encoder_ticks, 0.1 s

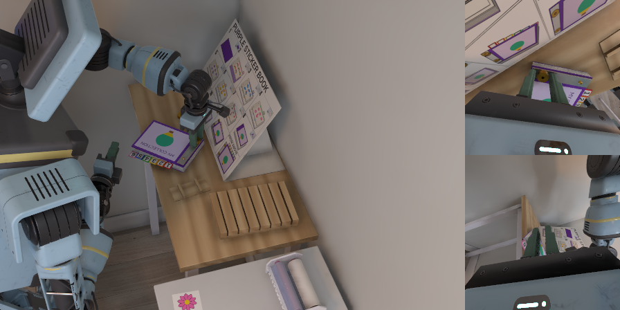R joints 16 12 -54 119 -31 -15 125, 341 108 889, 67 74 3, 5 -8 100, 12. L joints 106 10 -94 66 -95 83 -4, 577 40 865, 0 0 -100, -87 -49 0, 29. Torso joints 432. Base. Camera -68 -1040 2154, 40 55 -73, 83 -55 4
2229,2183,1430,3399,1700,1879,3473,12,3252,2156,984,2797,962,2987,2007,29,432,0,0,2048

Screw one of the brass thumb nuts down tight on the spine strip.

2228,2183,1431,3398,1699,1880,3473,12,3255,2155,978,2795,967,2984,2011,35,432,0,0,2048
